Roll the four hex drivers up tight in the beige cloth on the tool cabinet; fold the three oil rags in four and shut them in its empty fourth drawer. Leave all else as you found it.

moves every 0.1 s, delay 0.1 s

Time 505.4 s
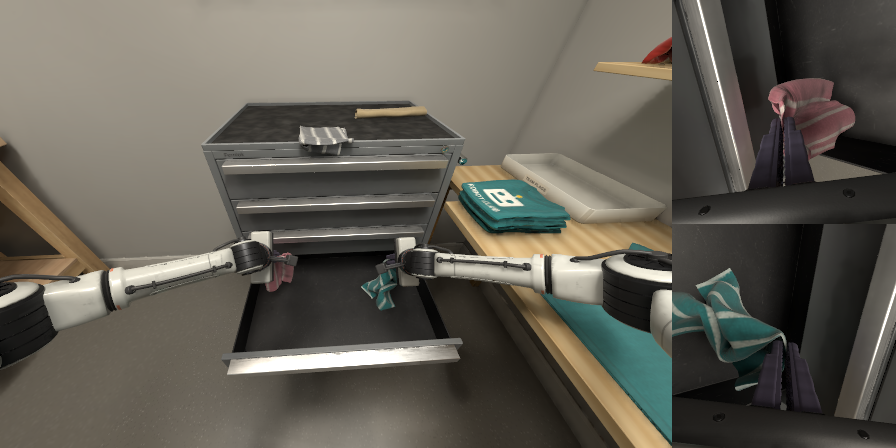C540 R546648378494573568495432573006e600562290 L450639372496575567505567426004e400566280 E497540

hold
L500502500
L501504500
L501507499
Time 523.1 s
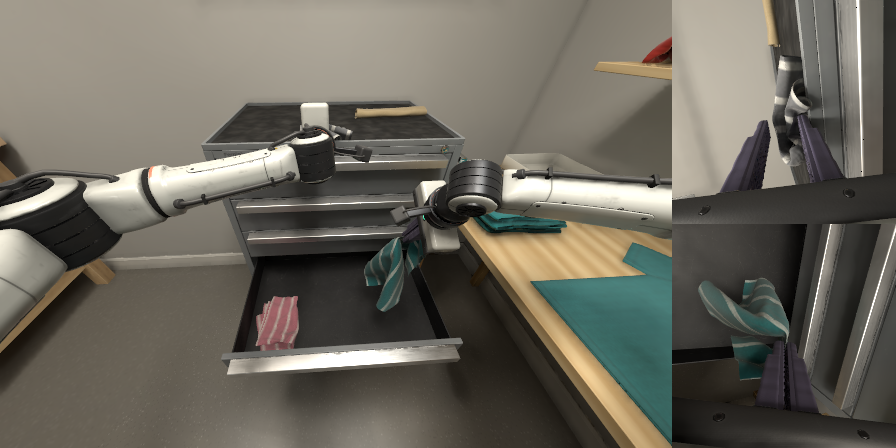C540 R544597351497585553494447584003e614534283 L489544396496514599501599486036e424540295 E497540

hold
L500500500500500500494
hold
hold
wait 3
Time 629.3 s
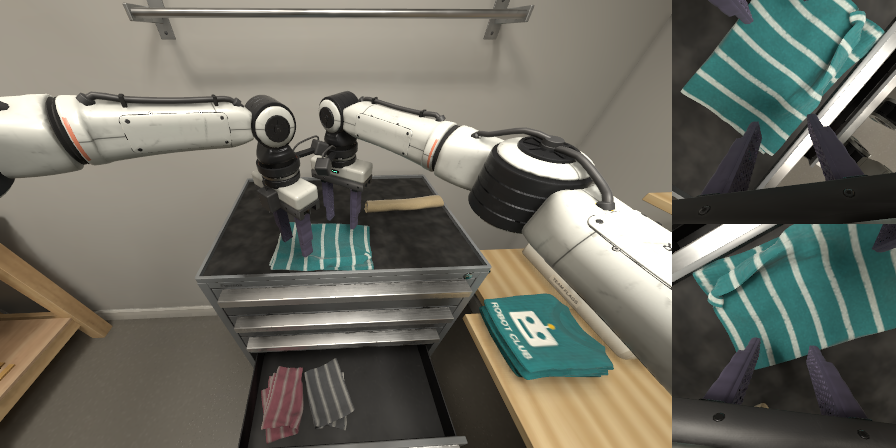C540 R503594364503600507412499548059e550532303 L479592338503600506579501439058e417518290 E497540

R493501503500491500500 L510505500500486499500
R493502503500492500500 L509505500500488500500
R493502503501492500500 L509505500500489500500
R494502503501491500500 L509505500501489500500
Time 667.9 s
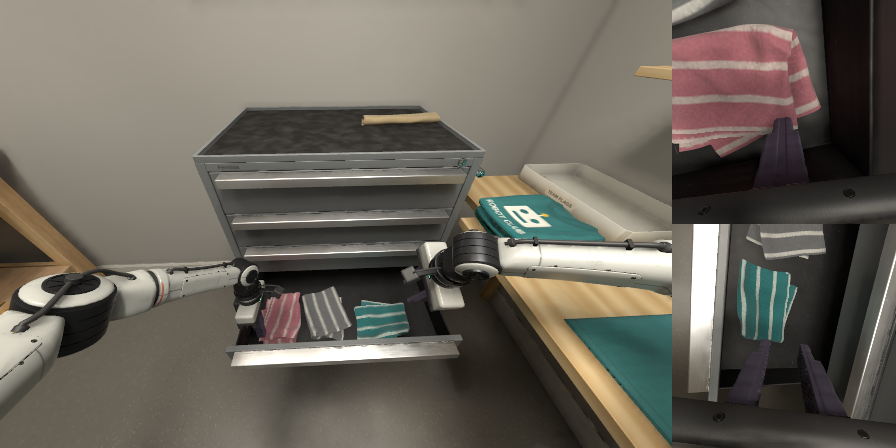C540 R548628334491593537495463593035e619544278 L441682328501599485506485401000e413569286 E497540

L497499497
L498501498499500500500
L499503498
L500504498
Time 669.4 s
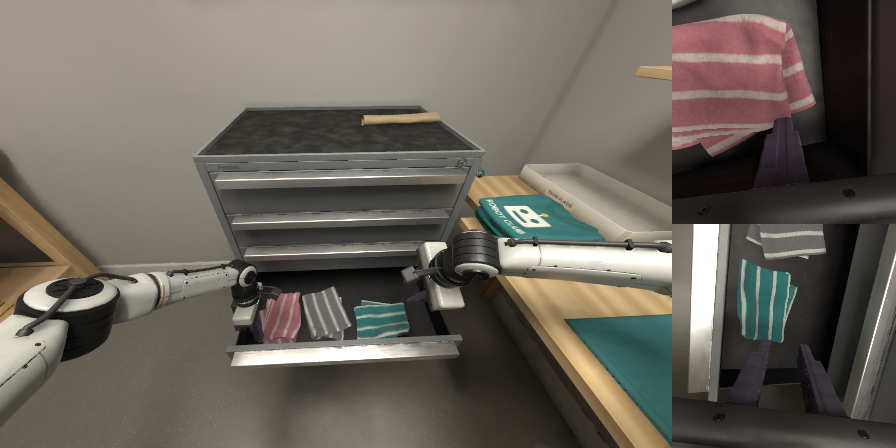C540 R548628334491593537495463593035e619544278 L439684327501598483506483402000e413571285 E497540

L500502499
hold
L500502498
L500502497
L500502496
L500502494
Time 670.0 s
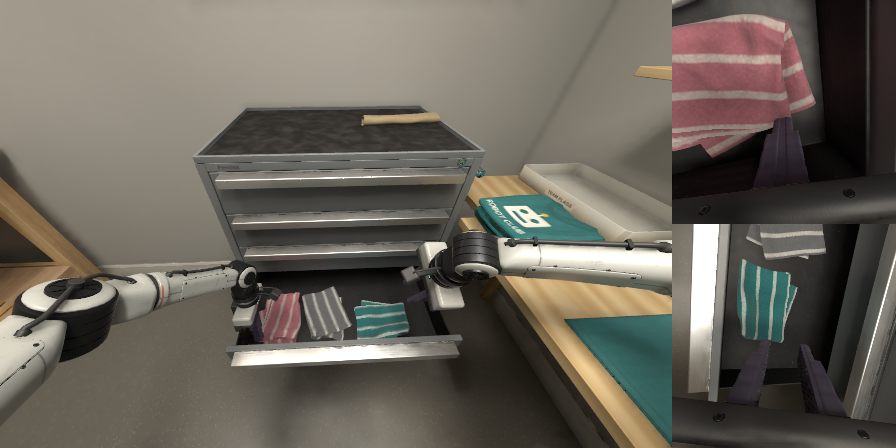C540 R548628334491593537495463593035e619544278 L439684326501598483506483402000e413571285 E497540

L500502493
L501502493
L501502494
L500502494
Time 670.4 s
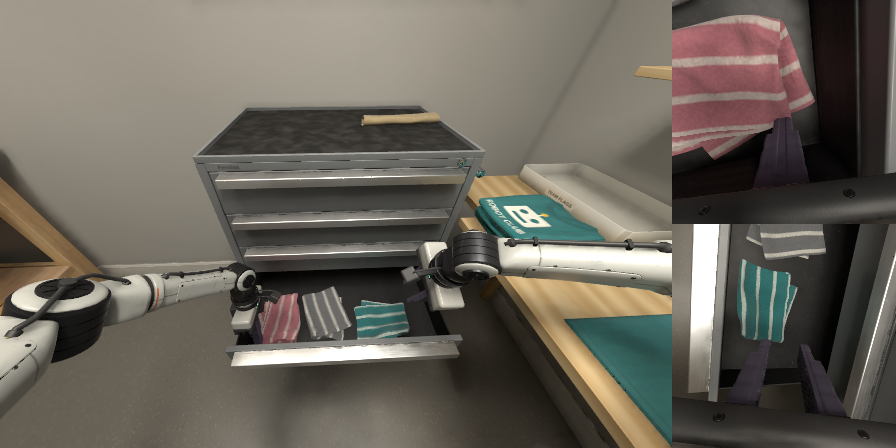C540 R548628334491593537495463593035e619544278 L440684324501599483506483402000e411570284 E497540

L500502493
L501502493
L500502495
L500502496
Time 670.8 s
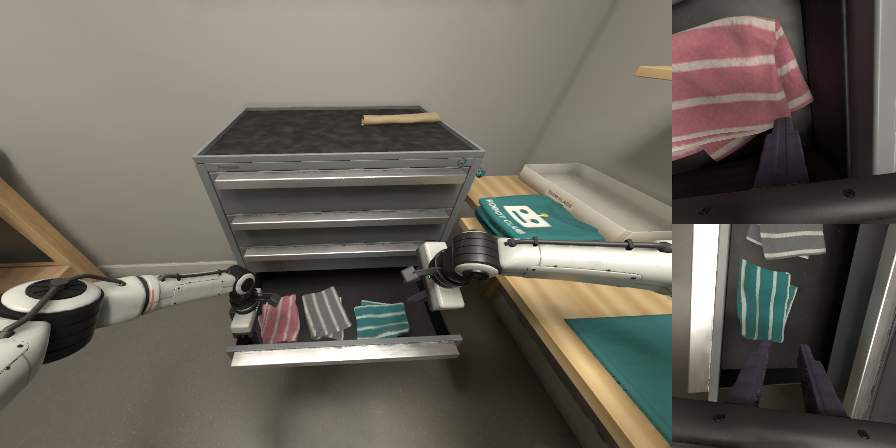C540 R548628334491593537495463593035e619544278 L440684322501599483506483402000e409569284 E497540

hold
hold
hold
L500502498
L500502497
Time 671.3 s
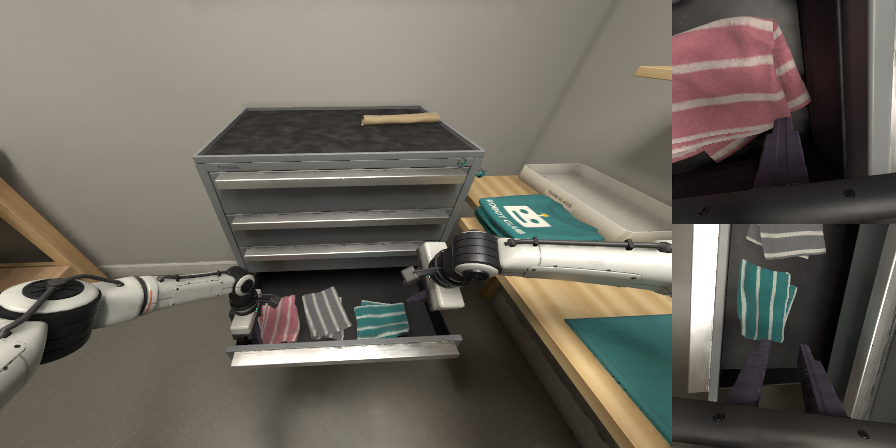C540 R548628334491593537495463593035e619544278 L440684321501599483506483402000e409569284 E497540

L500502495
L501502494
L501502493499500500500
L501502493e500497502
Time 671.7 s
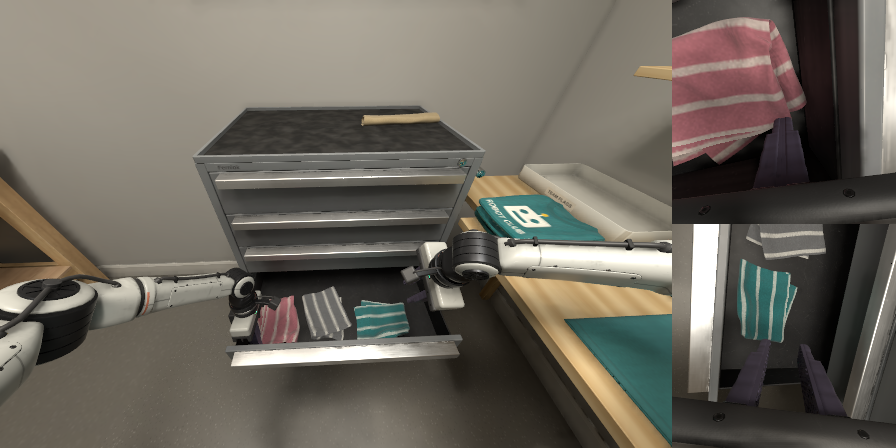C540 R548628334491593537495463593035e619544278 L440684319501598483506482402000e408569283 E497540

L501502492e499499501
L501502493499500500500
L500502494
L500502496
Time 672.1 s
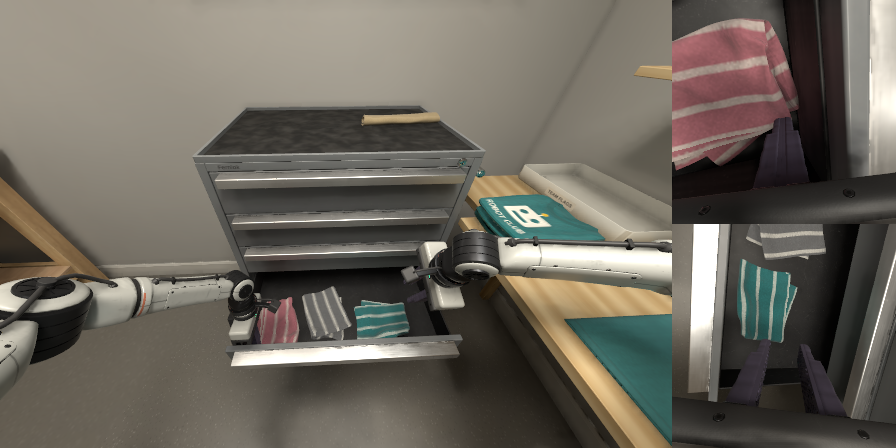C540 R548628334491593537495463593035e619544278 L441683317501598482506482402000e407568283 E497540

L500501497499500501500
L500499498
L500496500500500500500
L500492501
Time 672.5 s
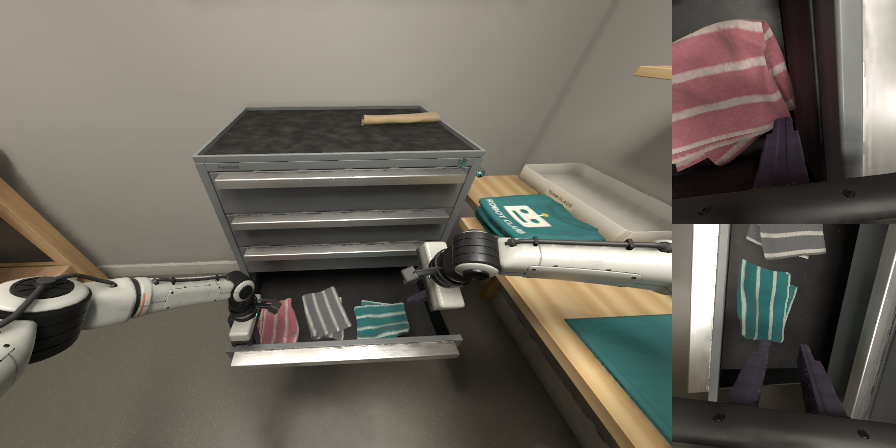C540 R548628334491593537495463593035e619544278 L441683316501598482507482402000e406567283 E497540

L502489502501500500500
L503488503501500500510
L503486503501500500506
L503485503502500500509e494487501
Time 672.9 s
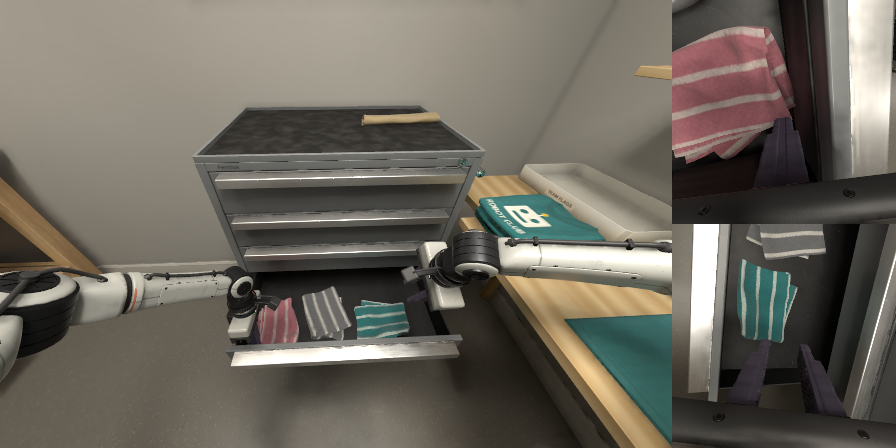C540 R548628334491593537495463593035e619544278 L442678317501599483506483402000e405565283 E497540

L503484504504500499500e492485501
L504482505505500499505
L505480505505500499500
L506478506504500499505
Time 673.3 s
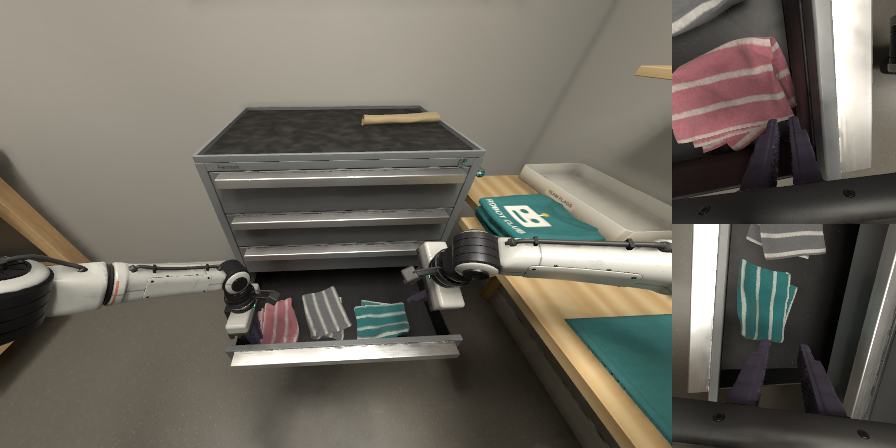C540 R548628334491593537495463593035e619544278 L443669319502600490506490401014e400557283 E497540

L506477506504500499500
L506477506504500499500
L505481505503500499500
L503488504
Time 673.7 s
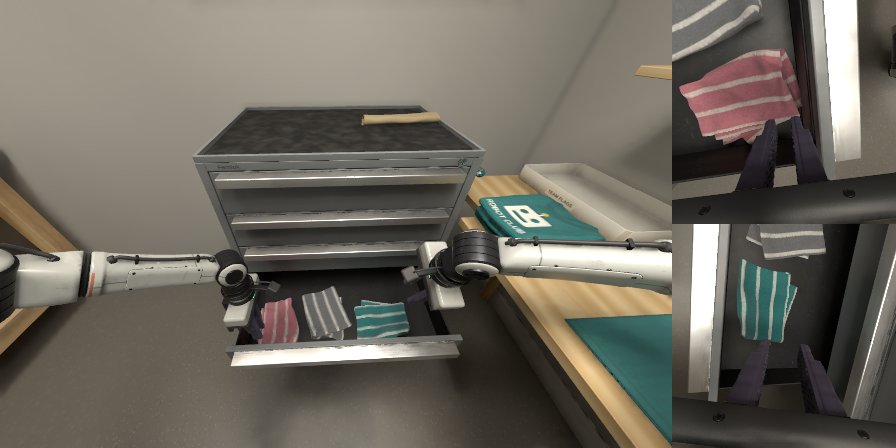C540 R548628334491593537495463593035e619544278 L446660322503600496506496400018e397551282 E497540

L502495501501500500500
L501499500
hold
hold
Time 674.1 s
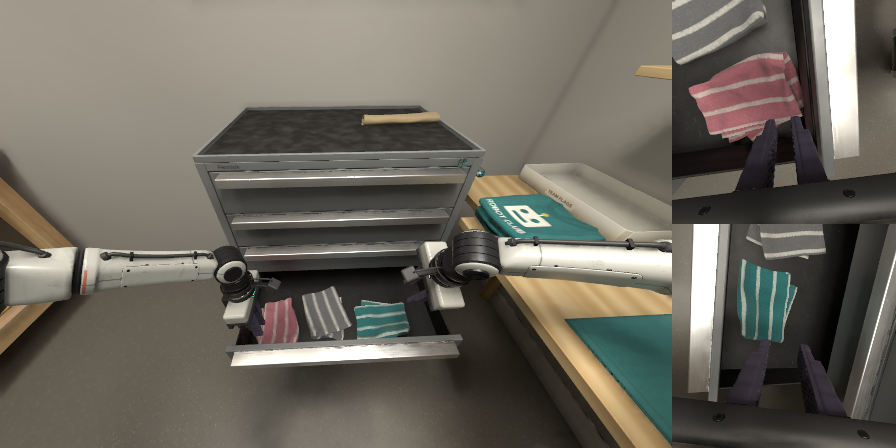C540 R548628334491593537495463593035e619544278 L446658322503600497506497400018e396551282 E497540

L501504503501500500500
L503509507503500501494
L506516513507500501500e509505505
L507521518510500501493
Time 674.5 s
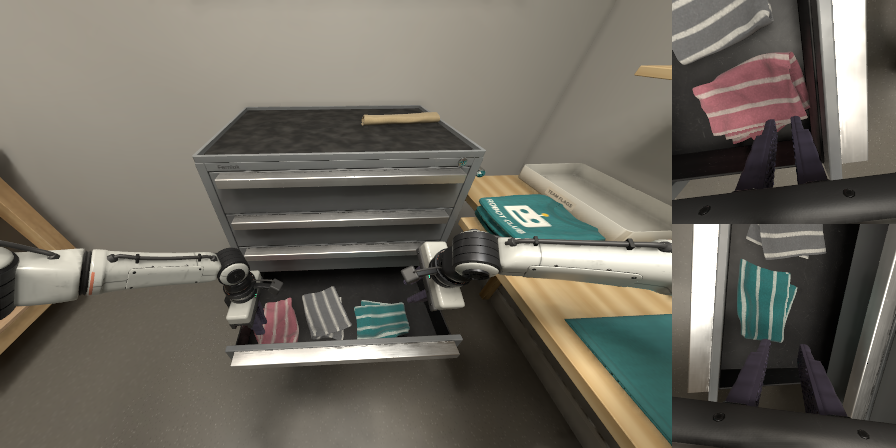C540 R548628334491593537495463593035e619544278 L447661325503600501506500400018e398552283 E497540

L506522519512499502500
L506520518512499502496
L506518516512500502500
L504517515512500502497
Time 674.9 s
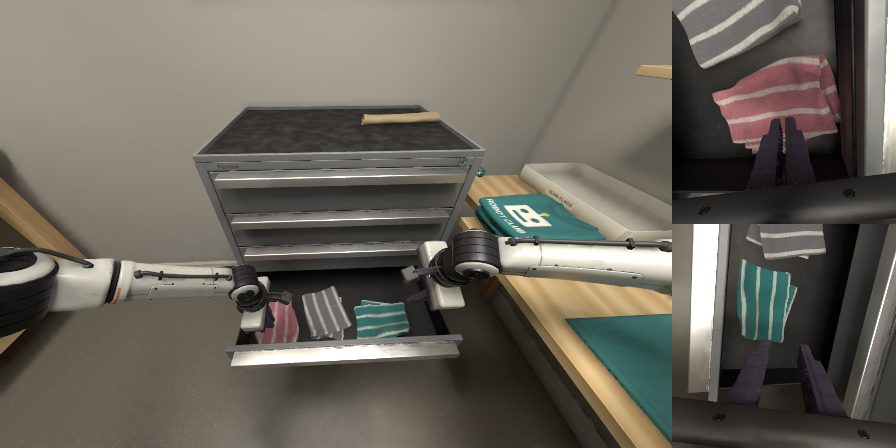C540 R548628334491593537495463593035e619544278 L450671333499598520507520402005e404558285 E497540

L504515512510500501500
L502513510507500501500
L502512509504500500500
L501512507503500500500
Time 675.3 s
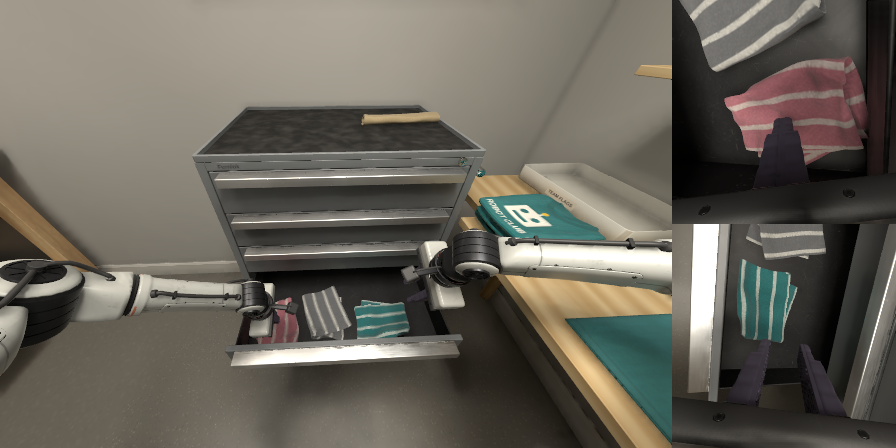C540 R548628334491593537495463593035e619544278 L451677338498595530506530405000e406562285 E497540

L501509506503500500500
L501508504502500500500
L500506503502500500500
L500506501
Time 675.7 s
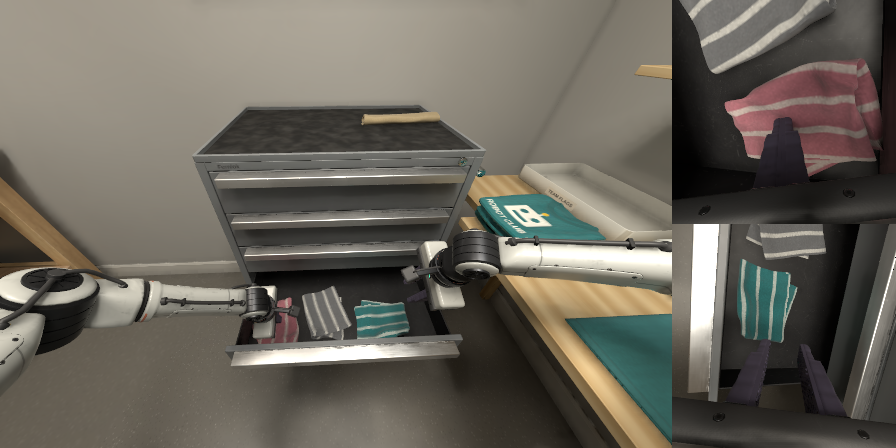C540 R548628334491593537495463593035e619544278 L452681340498594534506534406000e409566285 E497540

L500505500
L500504500
hold
hold
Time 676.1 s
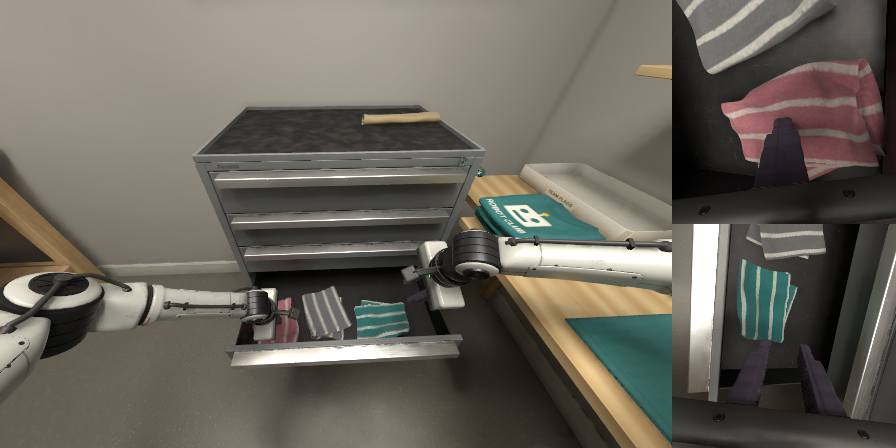C540 R548628334491593537495463593035e619544278 L452683340498594534506534406000e409567285 E497540

L501500501
L501501503
L502501505
L503500507e508498504
L504500509
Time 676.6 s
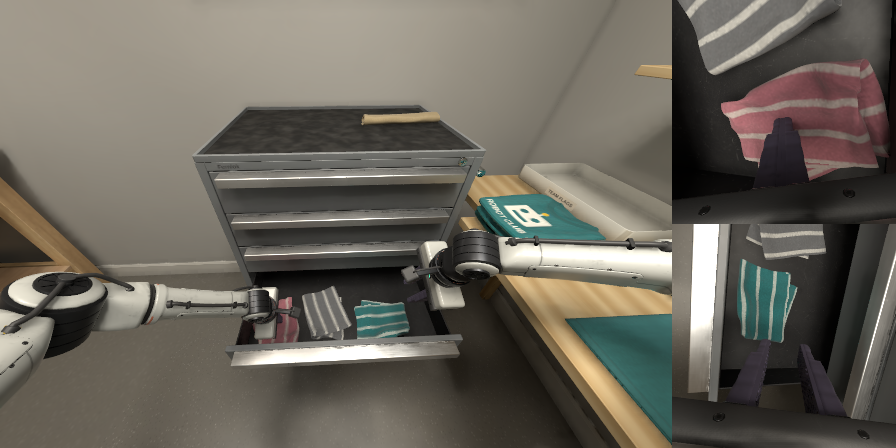C540 R548628334491593537495463593035e619544278 L452683341498594534506534406000e410568285 E497540

L504500510
L504500509
L503500509
L504501509
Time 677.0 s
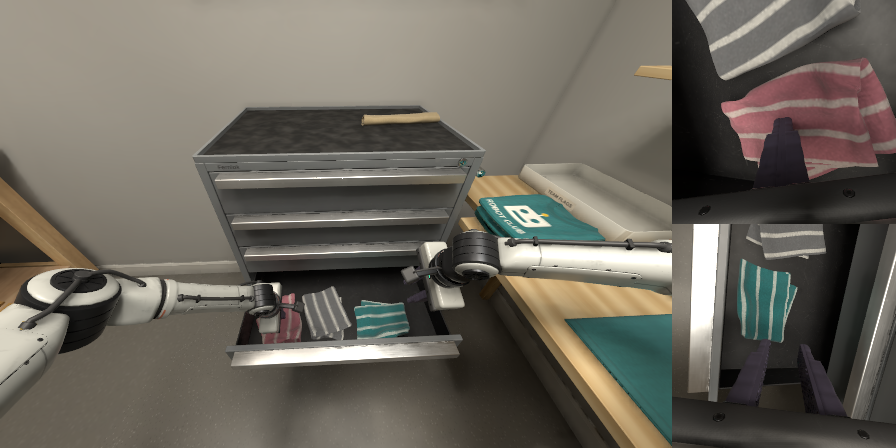C540 R548628334491593537495463593035e619544278 L454683346498594534506534406000e415568287 E497540

L503500508
L502500506
L502500504500500500507
L501499502
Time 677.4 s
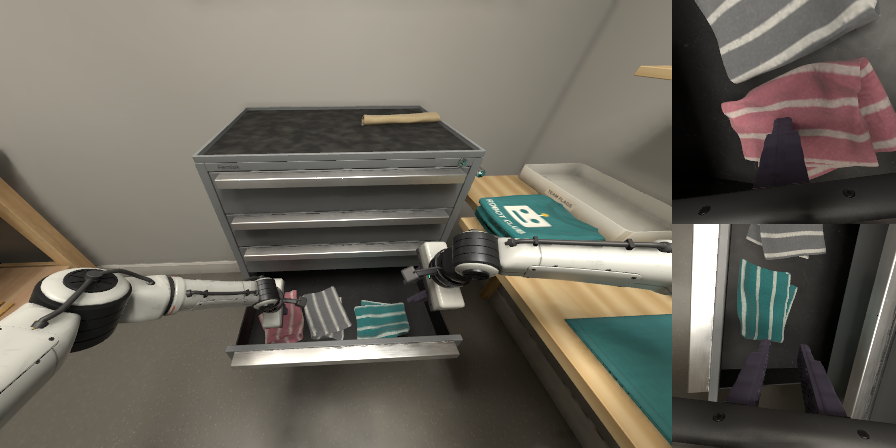C540 R548628334491593537495463593035e619544278 L455683349498594534506534406000e417569287 E497540

L500497500499499500513
L499492499
L498489497498498500510
L497487497497497500500
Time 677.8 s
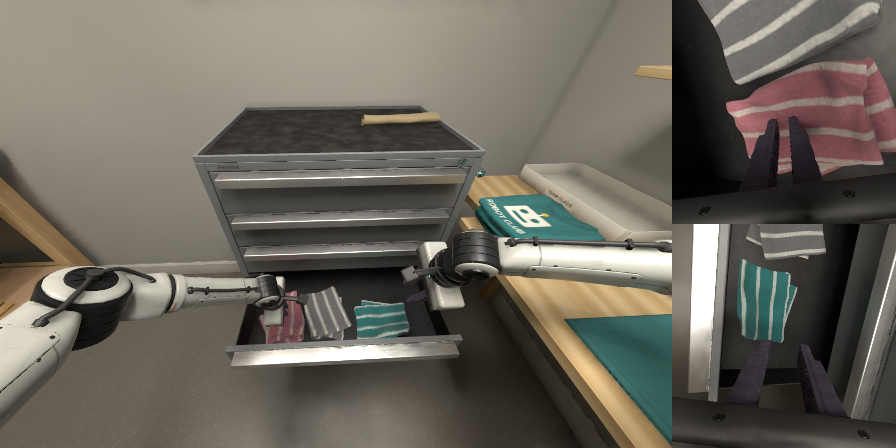C540 R548628334491593537495463593035e619544278 L455681349497595533508533406022e416567288 E497540

L497488495496497500516
L495487493494495499500
L494486492492493498516
L493487489490492498500
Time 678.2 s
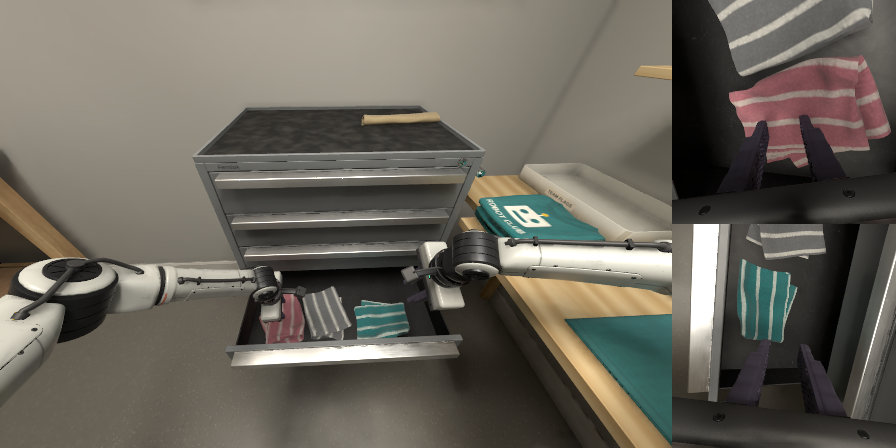C540 R548628334491593537495463593035e619544278 L453675346497597525515525404049e413563288 E497540

L490486487490492498516
L489485486491493498500
L488486485491493498505e490490499
L491489489493495499500
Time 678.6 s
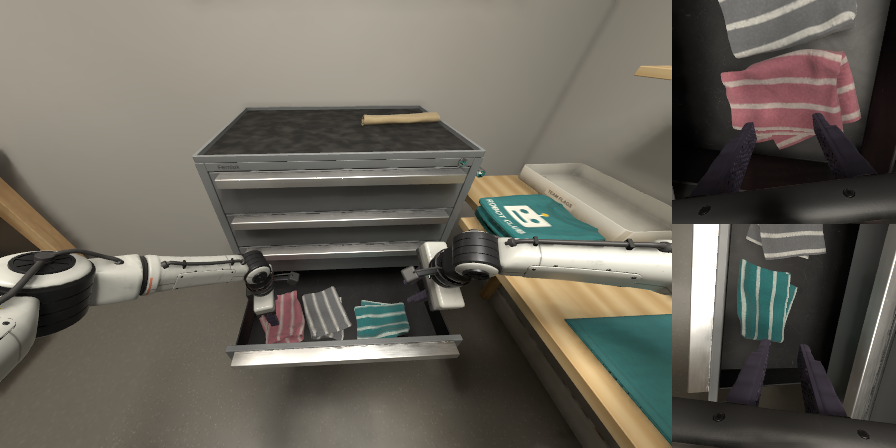C540 R548628334491593537495463593035e619544278 L449669340498599511526511404076e408559287 E497540

L494493493495497499500
L498497496
L499499499499499500500
hold
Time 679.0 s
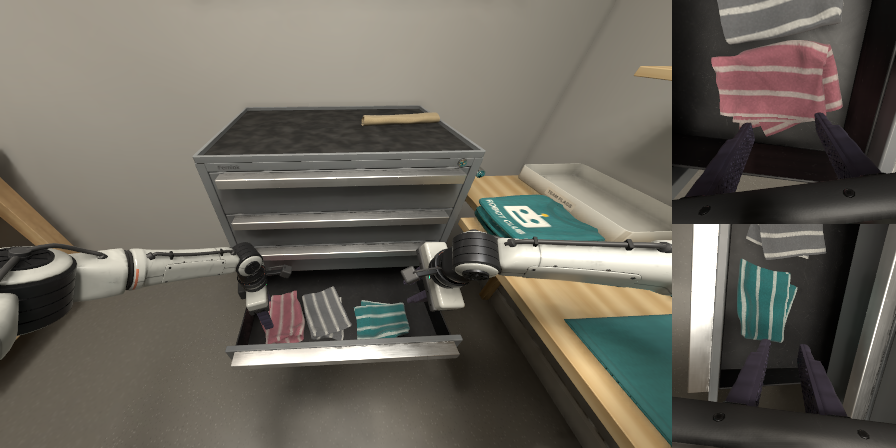C540 R548628334491593537495463593035e619544278 L447666338499600505530505405076e407558287 E497540

hold
L498504499
L495508498
L491513495499499500500
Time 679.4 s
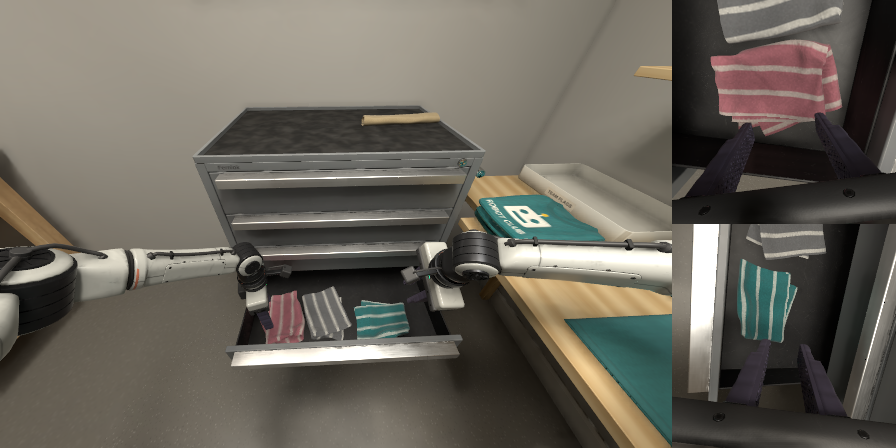C540 R548628334491593537495463593035e619544278 L446667337499600504531505405076e407559286 E497540

L489517493498498500497
L490518493
L492517495499499499500
L494515496498498499500
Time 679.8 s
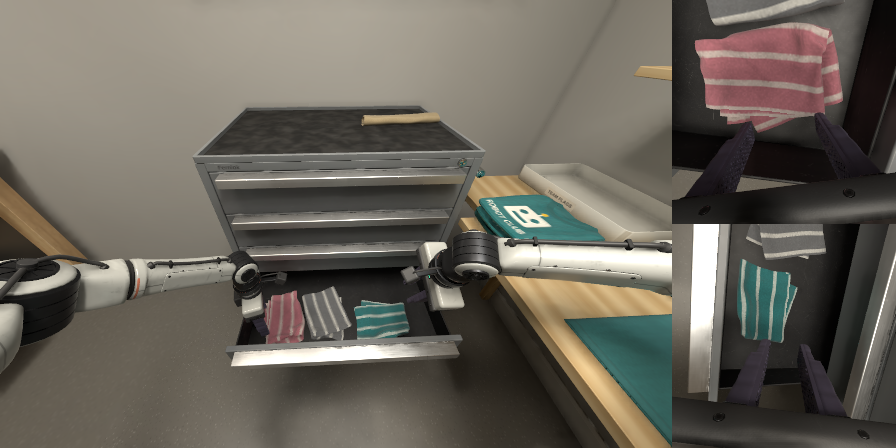C540 R548628334491593537495463593035e619544278 L443673335499600502532503405076e406562285 E497540

L496514497
L498513499
L499512500
L501509500
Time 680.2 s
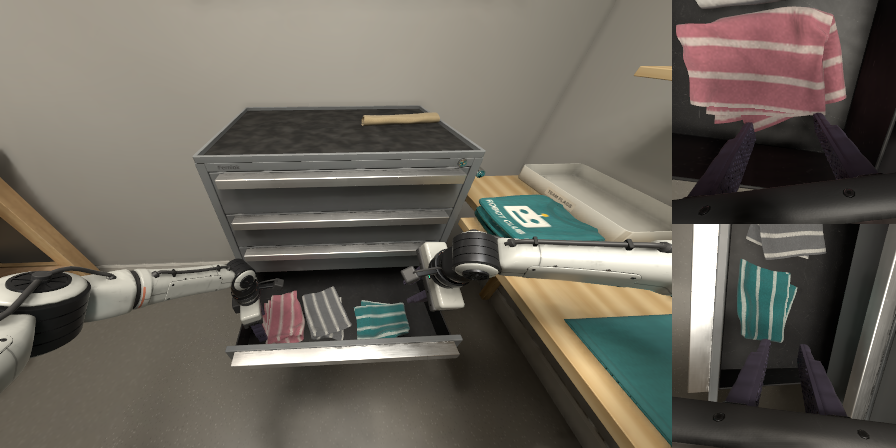C540 R548628334491593537495463593035e619544278 L441680334500600500534500406073e407566284 E497540

L501508500
L500507500
L500506500
L500504500
